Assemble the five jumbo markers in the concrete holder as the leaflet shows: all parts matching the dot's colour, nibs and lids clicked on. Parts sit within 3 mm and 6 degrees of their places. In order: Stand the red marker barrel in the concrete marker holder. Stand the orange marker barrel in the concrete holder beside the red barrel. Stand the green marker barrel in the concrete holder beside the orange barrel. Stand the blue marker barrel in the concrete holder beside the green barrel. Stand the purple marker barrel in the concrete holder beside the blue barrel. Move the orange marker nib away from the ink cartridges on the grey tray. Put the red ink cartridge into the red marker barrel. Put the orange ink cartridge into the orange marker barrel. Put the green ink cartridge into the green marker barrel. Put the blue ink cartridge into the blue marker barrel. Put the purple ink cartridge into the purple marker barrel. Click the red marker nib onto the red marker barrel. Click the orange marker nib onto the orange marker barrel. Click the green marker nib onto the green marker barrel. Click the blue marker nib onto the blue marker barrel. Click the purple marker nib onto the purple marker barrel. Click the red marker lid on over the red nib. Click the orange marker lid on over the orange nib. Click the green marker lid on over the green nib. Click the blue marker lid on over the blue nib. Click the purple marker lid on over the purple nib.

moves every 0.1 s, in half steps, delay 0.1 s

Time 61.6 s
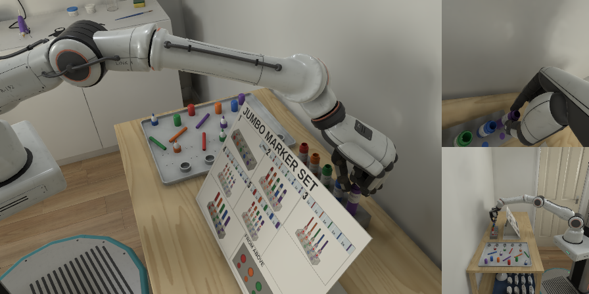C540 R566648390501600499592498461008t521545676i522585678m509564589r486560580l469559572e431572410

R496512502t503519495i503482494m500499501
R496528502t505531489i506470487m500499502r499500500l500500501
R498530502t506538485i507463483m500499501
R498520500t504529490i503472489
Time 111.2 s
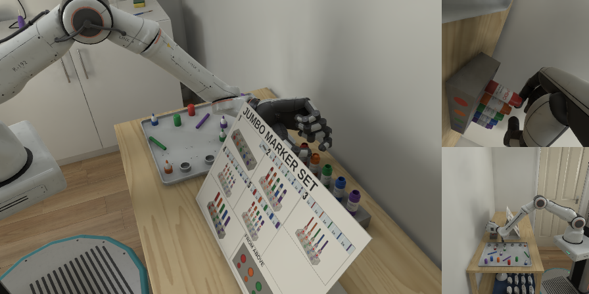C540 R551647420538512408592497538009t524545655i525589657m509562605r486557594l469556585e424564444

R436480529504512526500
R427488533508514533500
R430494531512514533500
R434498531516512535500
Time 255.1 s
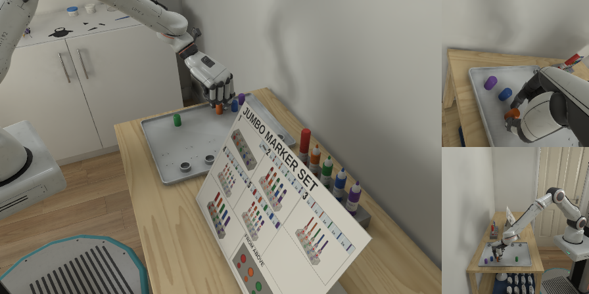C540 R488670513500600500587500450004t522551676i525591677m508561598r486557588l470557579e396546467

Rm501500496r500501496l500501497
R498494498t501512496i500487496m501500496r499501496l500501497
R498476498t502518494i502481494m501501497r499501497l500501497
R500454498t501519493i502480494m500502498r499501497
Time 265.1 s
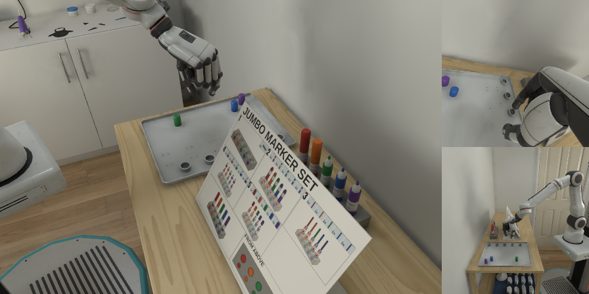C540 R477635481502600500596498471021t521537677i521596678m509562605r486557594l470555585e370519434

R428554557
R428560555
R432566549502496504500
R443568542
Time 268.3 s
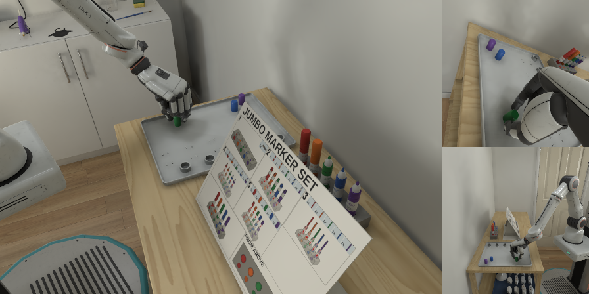C540 R454670498500600499597500474010t521545677i522591678m509562605r486557594l470555585e377527452

Rt500505500i500494500
Rt500505498i500496498m500500499r500500499l501500499
Rt501509497i502491497m500500496r500500496l501501496
Rt501513496i502488496m500499495
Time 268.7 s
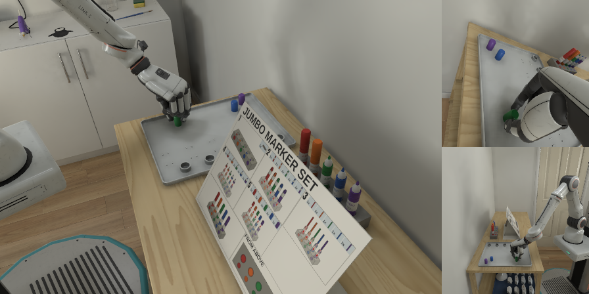C540 R454670498500600499597500474007t521547677i522588678m509562605r486557594l470555584e377527452

Rm500500495r500500496l501501496
Rm500500495r500500496l501501496
Rm500500496r500500496
Rm500500496r500501496l500501497
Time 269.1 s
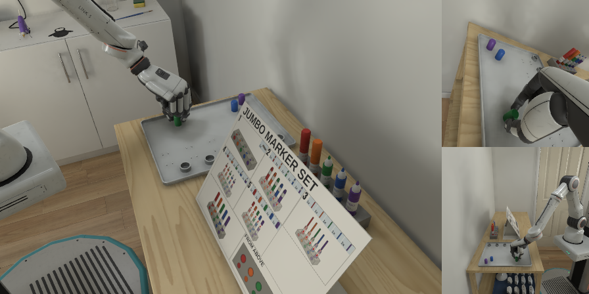C540 R454670498500600499597500474006t521548677i522588678m509562598r486557588l470557579e377527452

Rm500500496r500501496l500500497
R498494498t501515496i502486496m500500496r499501496l500501497
R500476498t502521493i503480493m500500496r499501496l500501497
R500454498t502522493i503479493m500501496
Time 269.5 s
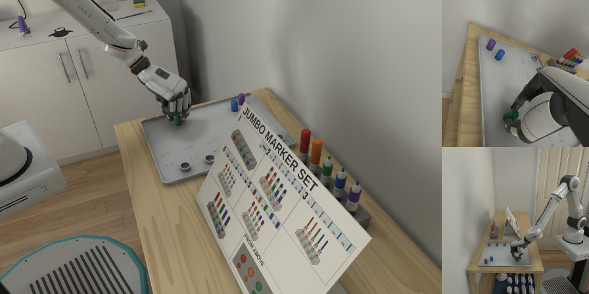C540 R454669498500600499597500474006t522548677i522588678m509562593r486558583l470558575e377527452

R502430496i504478493r500502498l500501498
R505414492t502522493m500501498r500502498
R511400491
R517396485
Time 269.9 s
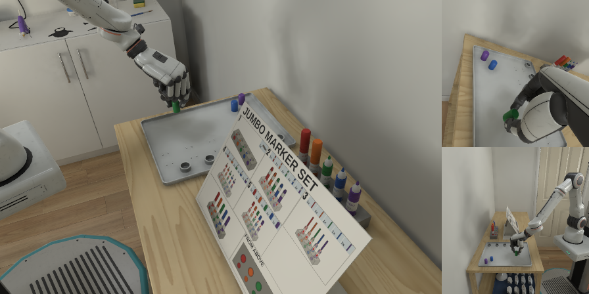C540 R455653498501600500597499474006t522548677i523588678m509563590r486560580l469559573e370522445

R524396478
R532400472
R541408465
R549416457
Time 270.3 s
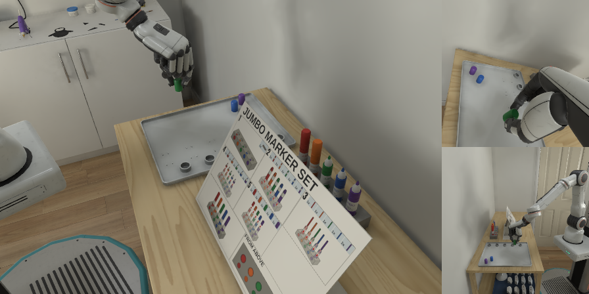C540 R460631493500600500597500474006t522549677i523588678m509564589r486560580l469559572e363518434

R558426448
R564438442
R571450437498502498500
R573460435
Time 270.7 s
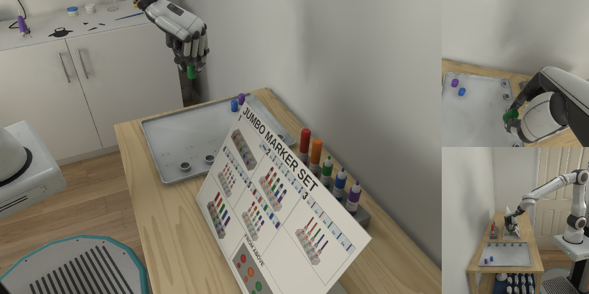C540 R473616482499600500597501474006t522549677i523588678m509564589r486560580l469559572e361517429

R577472431
R579482430
R579492430
R579498430
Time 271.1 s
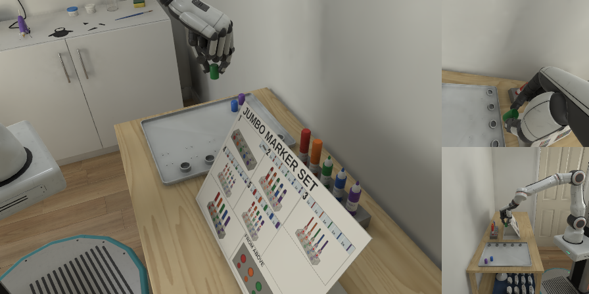C540 R491611467499600500597501474006t522549677i523588678m509564589r486560580l469559572e366518429

R579504430
R579508430
R577514431
R577518431
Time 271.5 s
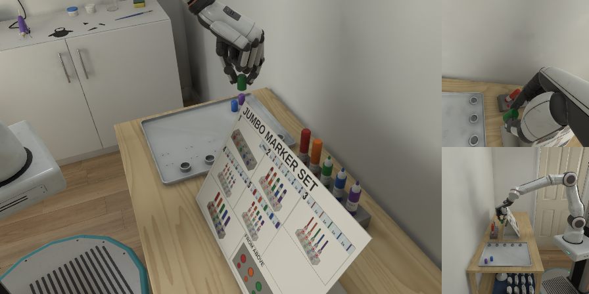C540 R508612452499600500597501474006t522549677i523588678m509564589r486560580l469559572e378521429

R577522431
R579524430
R577528431
R575530433
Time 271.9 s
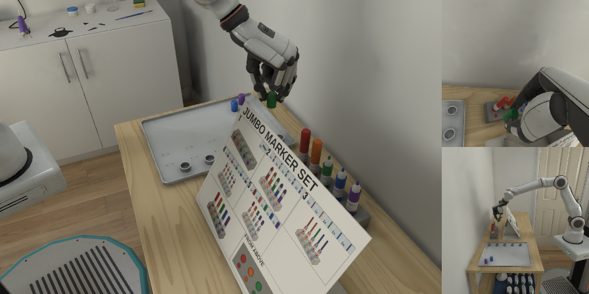C540 R526617437499600499597501474006t522549677i523588678m509564589r486560580l469559572e392527427

R575532433t503522493r499501499
R577534433
R575536435498502496500
R569536439
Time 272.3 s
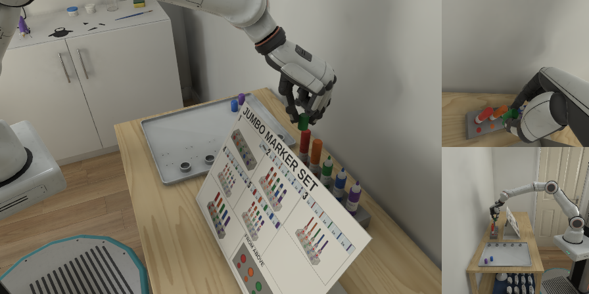C540 R543624422499600499597501474006t522549677i523588678m509564589r485561579l469559572e407537423

R558532448
R545526461
R526522478
R508518495
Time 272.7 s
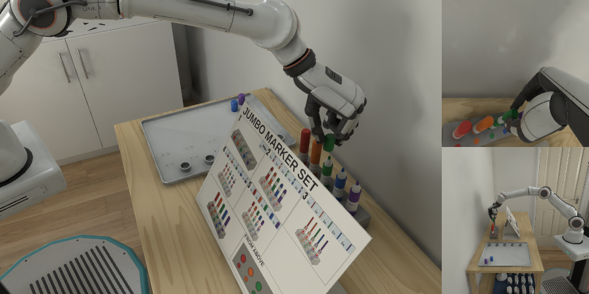C540 R555631411499600499596500474006t522549677i523588678m509564589r485561579l469559572e418550419

R500510502
hold
hold
hold
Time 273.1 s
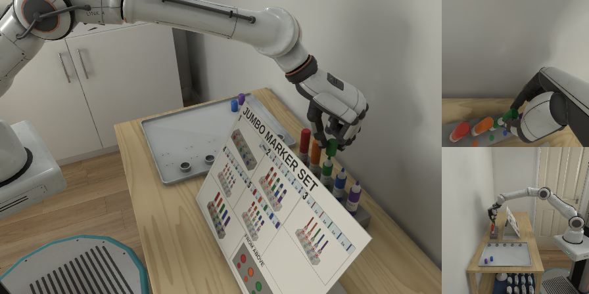C540 R555633411501600499596499473006t522549677i523588678m509564589r485561579l469559572e420551418

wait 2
R496496504
hold
R496496502
hold
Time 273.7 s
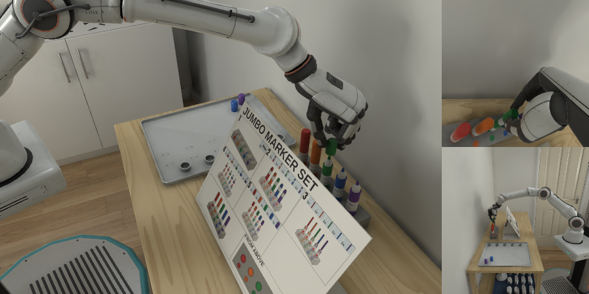C540 R555633412501600499596499473006t522549677i523588678m509564589r485561579l469559572e419551418

hold
R496508500498500498500
R494520500
R494528502498500498500
R496526502
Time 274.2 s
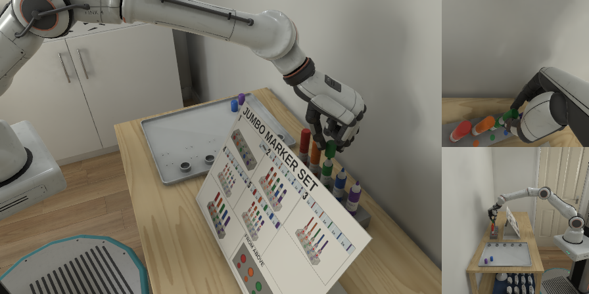C540 R555635411502600498596498473006t522549677i523588678m509564589r485561579l469559572e419551419

R496526502
R496522500
R494520500
R494516500
